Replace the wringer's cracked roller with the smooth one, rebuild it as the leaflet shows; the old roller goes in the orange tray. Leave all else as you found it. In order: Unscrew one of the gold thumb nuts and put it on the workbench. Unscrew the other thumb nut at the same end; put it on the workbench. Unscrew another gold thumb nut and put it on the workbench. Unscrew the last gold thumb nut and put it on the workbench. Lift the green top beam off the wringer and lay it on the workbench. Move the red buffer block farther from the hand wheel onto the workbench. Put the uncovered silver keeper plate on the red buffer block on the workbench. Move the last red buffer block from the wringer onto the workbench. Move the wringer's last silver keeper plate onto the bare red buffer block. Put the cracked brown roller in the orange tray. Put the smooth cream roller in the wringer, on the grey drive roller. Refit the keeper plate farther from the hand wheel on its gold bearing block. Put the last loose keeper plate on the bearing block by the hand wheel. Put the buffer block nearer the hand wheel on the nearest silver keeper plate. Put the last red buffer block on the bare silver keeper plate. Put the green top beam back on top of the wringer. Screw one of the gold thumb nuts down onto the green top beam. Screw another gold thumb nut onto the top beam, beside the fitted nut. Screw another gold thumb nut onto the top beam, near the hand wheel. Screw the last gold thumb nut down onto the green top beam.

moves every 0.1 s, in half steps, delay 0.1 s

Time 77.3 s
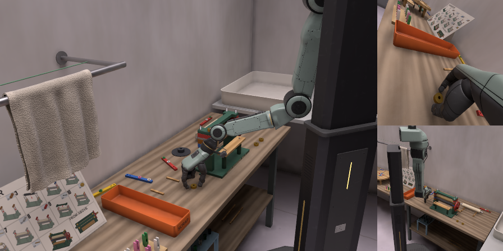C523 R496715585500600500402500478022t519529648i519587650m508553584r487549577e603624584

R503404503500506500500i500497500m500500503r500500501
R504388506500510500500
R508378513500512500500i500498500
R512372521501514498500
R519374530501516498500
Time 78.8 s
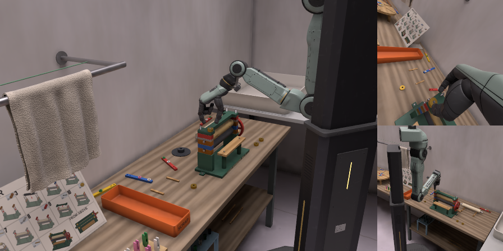C523 R518655617500600499400500508020t519529648i520584650m508552589r487548579e619625580

R500542500
R502522501
hold
R500500500
hold
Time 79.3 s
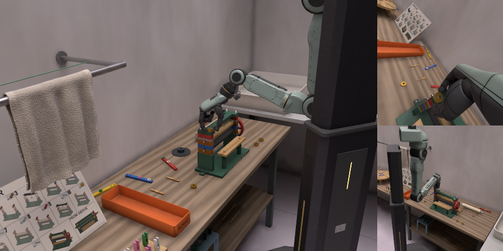C523 R518662617500600500400500508020t519529648i520584650m508552589r487548579e621624579

Rt500501500i500497500
Rt501505500i501493500
Rt500508500i501491500
Rt500509500i500495500
Rt500503501i500500499
Rt500503499i501492498
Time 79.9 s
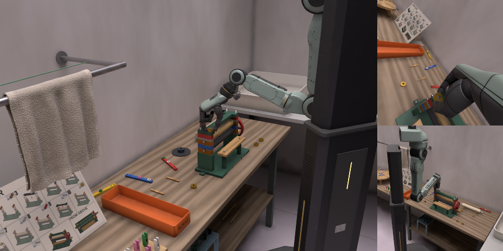C523 R518662617500600500400500508011t519536649i520579650m508552590r487548579e621624579

Rt503524491i505471490m500500497r500500498
Rt506544479i510454477m500500496r500500496
R501500498500492500500t508551471i512447468m500500496
R503498499500466500500m500500496r500500497
R500498500500446500500t508551471m500500496r500500497
R498498499500436500500t507548474i512446468m500500496r500500497
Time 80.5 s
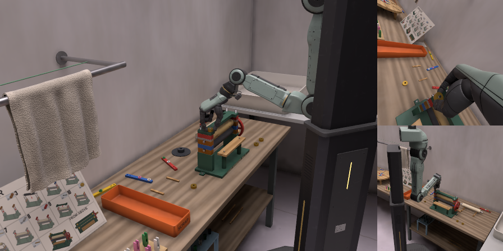C523 R518662617500600500400500497006t519540647i521577650m508553584r487548575e619625580

R498498499501428498500t507546475i512447469m500500496r500501497
R496500499501420498500t507544477i511450473m500500496r500501497
R498498499499412497500t507542479i510452475m500500497r500501497
R498498499499414497500t507541480i510453476m500501497r500501497
R496498499499446497500t507540481i509454478r500501498
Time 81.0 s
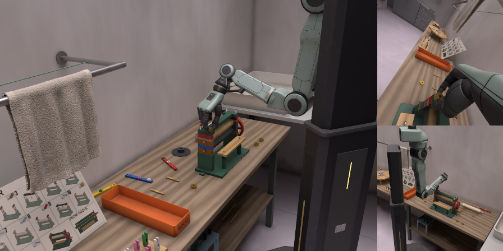C523 R518662618499600501432500427006t519539647i521577650m508553578r487550570e600623594

R499498497t506539482i509455478r500502498
R501498496500496500500t505539482i509456479
Rt505537483i508459480
Rt505535484i507461482
Rt504527490i505471489
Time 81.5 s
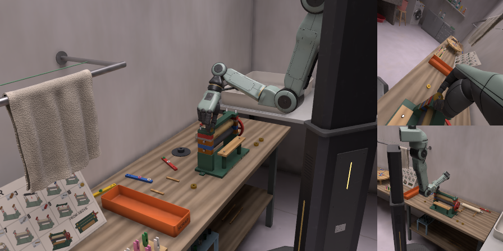C523 R518662618499600500445500416008t519538648i521576650m508554576r487552567e597623595

Rt501510498i501490498
Rt501501500i500501500
R500500500t501501500i500501500
Rt501501500i500501500
Rt501500499i500501499
